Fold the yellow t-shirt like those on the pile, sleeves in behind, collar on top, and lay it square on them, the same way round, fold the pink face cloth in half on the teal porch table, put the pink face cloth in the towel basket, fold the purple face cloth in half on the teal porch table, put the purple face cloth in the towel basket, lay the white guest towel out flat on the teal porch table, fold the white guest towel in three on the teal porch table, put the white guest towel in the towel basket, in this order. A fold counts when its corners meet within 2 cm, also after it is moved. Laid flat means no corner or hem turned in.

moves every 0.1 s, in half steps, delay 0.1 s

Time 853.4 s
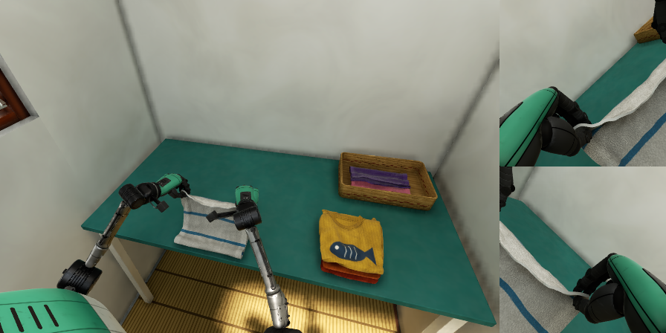C538 R494666405498590543496457590000t515539624i522554626m504554625r487548622l472551609e519683298 L439666419524591535450542424000t515460623i521446625m504447625r488452622l472450610e363689348

R506522523496500500500 L508524523498498504500
R506522521496500500500 L506522523
R506518519 L504518520498500502500
R505516516498500500500 L503516516
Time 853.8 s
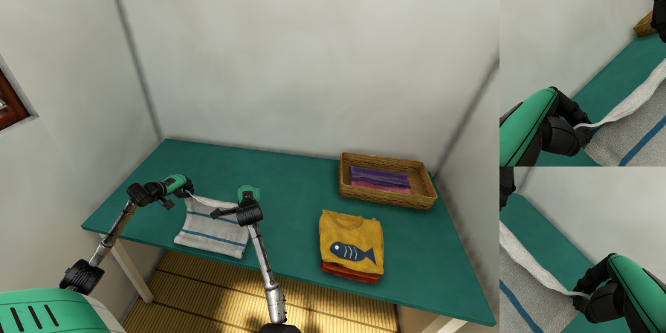C538 R495671410498591540496460591000t515539624i522554626m504554625r487548622l472551609e517682300 L440671424522592534450540423000t515460623i521446625m504447625r488452622l472450610e365689349

R503512512 L503512510498500500500
R503508508 L503510508
hold
R500500500
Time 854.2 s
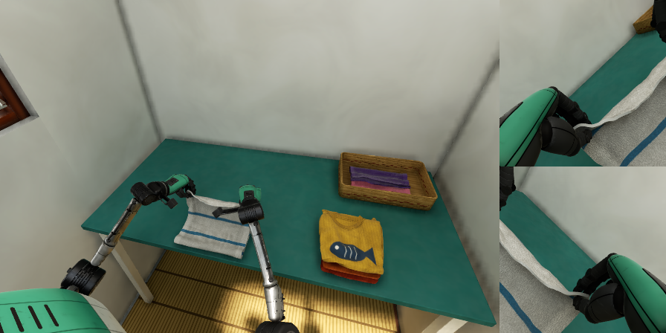C538 R496673413498592540495460592000t515539624i522554626m504554625r487548622l472551609e516682301 L441674427522592532450539423000t515460623i521446625m504447625r488452622l472450610e366689349

hold
hold
hold
R500496496 L498496496
R499492492 L497492492
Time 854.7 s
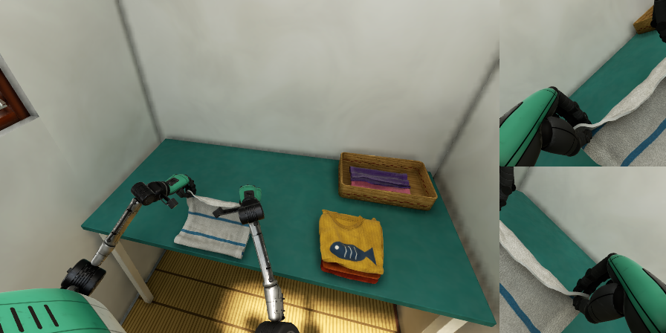C538 R496673413498592540495460592000t515539624i522554626m504554625r487548622l472551609e517682301 L441673426522592532450539423000t515460623i521446625m504447625r488452622l472450610e366689349

R497488488e509494495 L497488490
R495486486e511494493 L495484486502500500500
R494482481502500500500 L496480482
R492478477 L494480479
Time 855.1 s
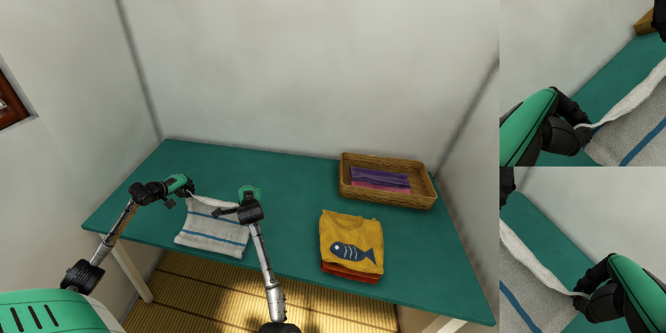C538 R495670410498591540496460591000t515539624i522554626m504554625r487548622l472551609e518682299 L440671423521592533450540423000t515460623i521446625m504447625r488452622l472450610e365689349

R494476477 L494476479502500498500
R494478477502500500500 L494476477
R494478477 L494478477502500498500
R494478477502500500500 L494476477
